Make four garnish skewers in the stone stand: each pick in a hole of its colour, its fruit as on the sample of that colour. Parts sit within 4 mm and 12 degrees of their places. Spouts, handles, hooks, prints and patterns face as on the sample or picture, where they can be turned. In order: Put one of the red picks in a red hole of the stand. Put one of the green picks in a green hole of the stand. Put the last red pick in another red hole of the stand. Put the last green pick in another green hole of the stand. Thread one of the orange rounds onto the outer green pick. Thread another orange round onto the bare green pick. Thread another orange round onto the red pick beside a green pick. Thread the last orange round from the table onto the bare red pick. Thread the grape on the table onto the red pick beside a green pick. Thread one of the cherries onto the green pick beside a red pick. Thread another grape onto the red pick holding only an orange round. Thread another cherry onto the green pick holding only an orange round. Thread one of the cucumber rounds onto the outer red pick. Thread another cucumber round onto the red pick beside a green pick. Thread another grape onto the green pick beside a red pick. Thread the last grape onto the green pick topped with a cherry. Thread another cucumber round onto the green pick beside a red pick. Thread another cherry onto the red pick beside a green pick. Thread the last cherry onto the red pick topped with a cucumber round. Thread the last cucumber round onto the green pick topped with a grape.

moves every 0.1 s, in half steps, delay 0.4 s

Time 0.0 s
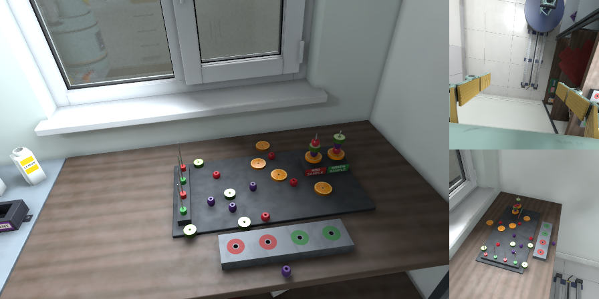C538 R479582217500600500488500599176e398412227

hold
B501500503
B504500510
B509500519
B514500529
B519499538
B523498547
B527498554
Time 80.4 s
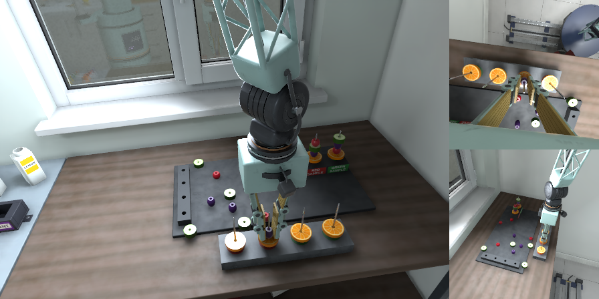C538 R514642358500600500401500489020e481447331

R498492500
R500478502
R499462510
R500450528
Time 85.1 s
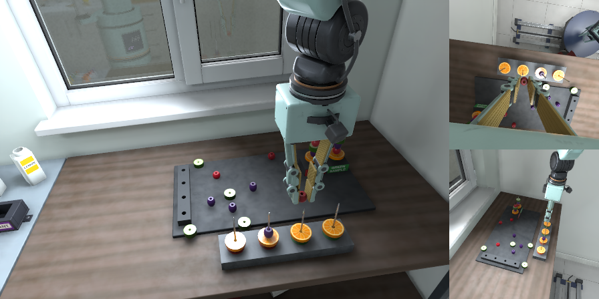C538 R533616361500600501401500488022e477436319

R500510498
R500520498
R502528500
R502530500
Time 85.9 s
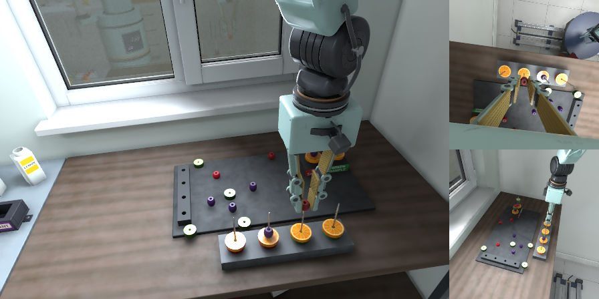C538 R534622360500600500401500488022e481441321

R500556500
R500552500
R500540500
R500526500
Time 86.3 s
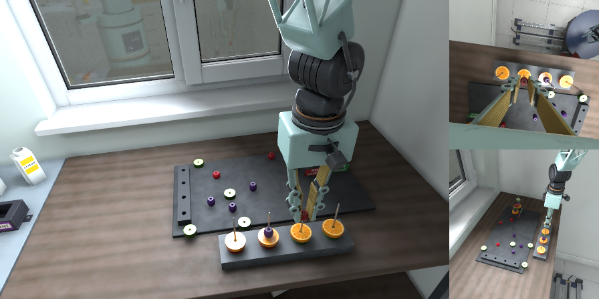C538 R534631360500600500401500488022e485446324

hold
R500504500
hold
hold
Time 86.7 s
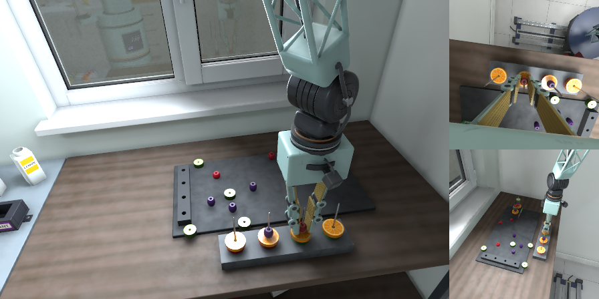C538 R534642360500600500401500488022e490453328

R500504500500500500513
hold
hold
R500502500
hold
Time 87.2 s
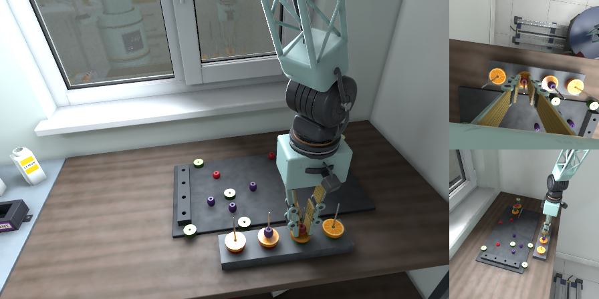C538 R534643360500600500401500488021e490453328

hold
R500490500
R500472500
R500444500
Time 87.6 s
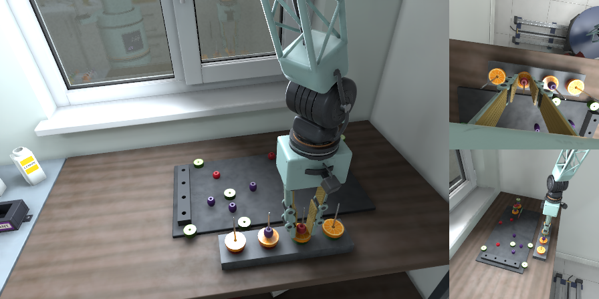C538 R534643360500600500401500488035e490454328

R500418500
R500400500
R500394500
R483426510
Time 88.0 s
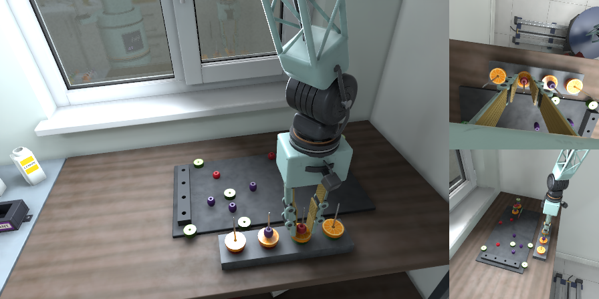C538 R534640360500600500401500488035e489452327

R454480531
R430526548
R423546553
R420548550
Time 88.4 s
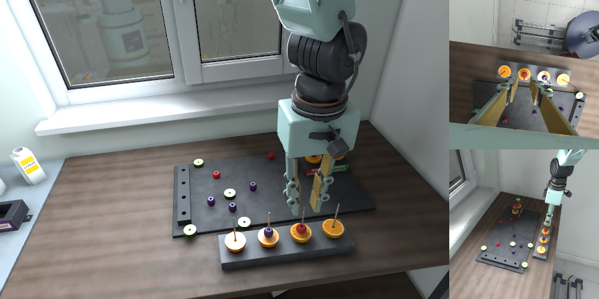C538 R534618360501600501401501488035e477436319

R422550551
R422550551
R422550551
R426548549
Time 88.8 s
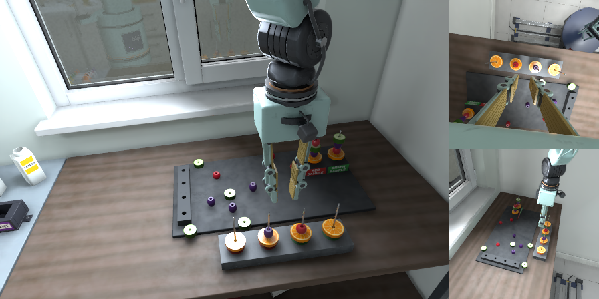C538 R519623370501600499401501488035e471439330

R430548546
R446544534
R472536518
R490524503
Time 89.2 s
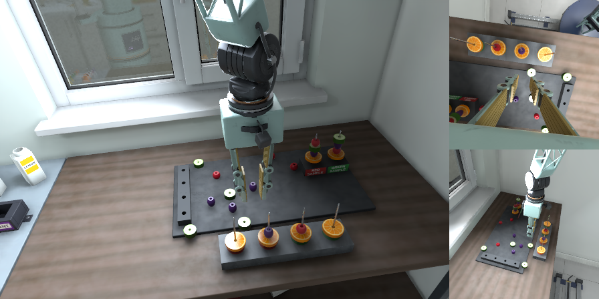C538 R502634381501600499401501488035e465445344

hold
hold
R502498500
hold
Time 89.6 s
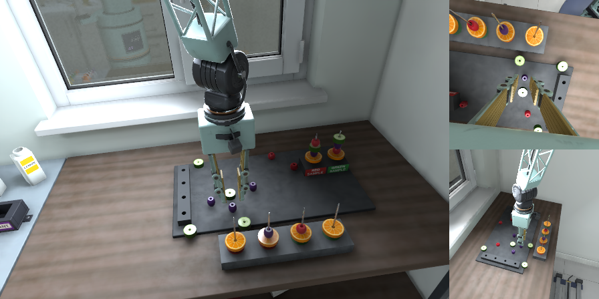C538 R493642387501600499401501488035e463449351

hold
R500514500
R500530500
R500538500
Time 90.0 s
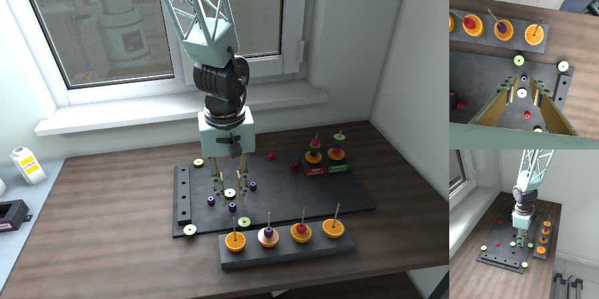C538 R493643388500600500401500488035e464450351

R500536500
R500526502
R500518500
hold
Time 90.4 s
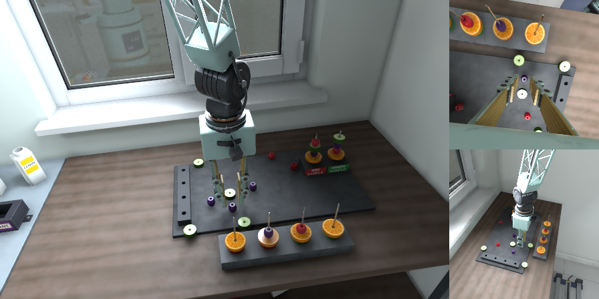C538 R493647388500600500401500488035e466454353

R500502500
hold
R500500500500500500482
hold
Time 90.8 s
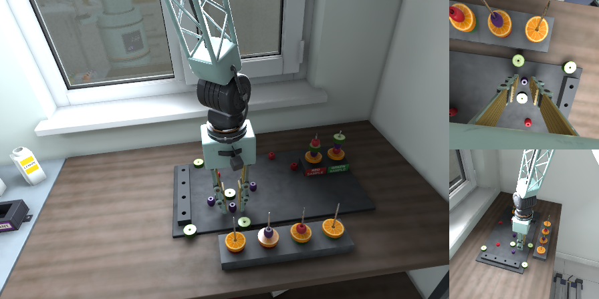C538 R493652388500600500401500488035e467457355

hold
hold
hold
hold
hold
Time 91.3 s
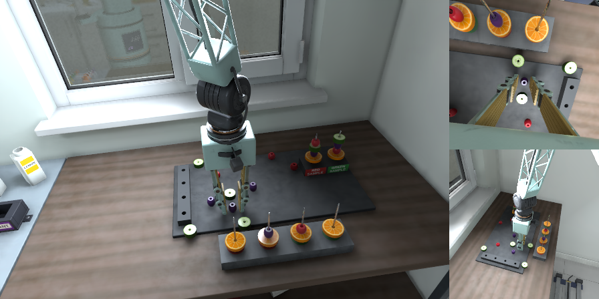C538 R493652388500600500401500488024e467457355

R500500500500500500496
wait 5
R500488500
R500472500
R499446496
R499428492
R499414480
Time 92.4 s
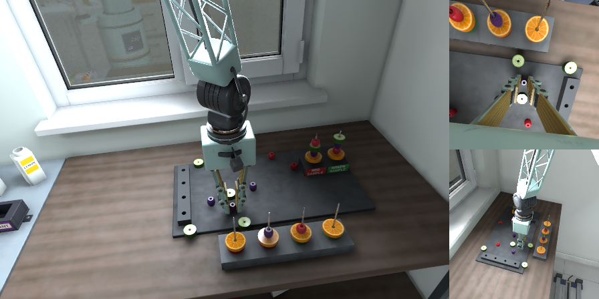C538 R493652388500600500401500488020e467457355

R501412465
R503420449
R505430435
R505442423
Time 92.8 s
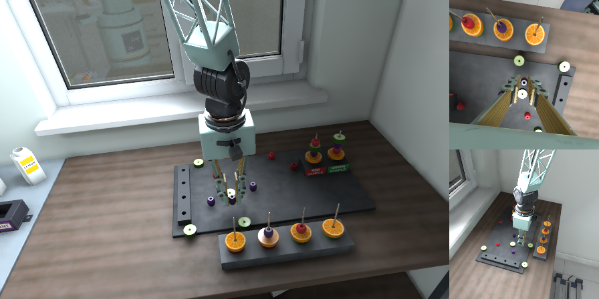C538 R493642387501600500401501488020e463449350

R504454415
R504466415
R503478423
R503498447
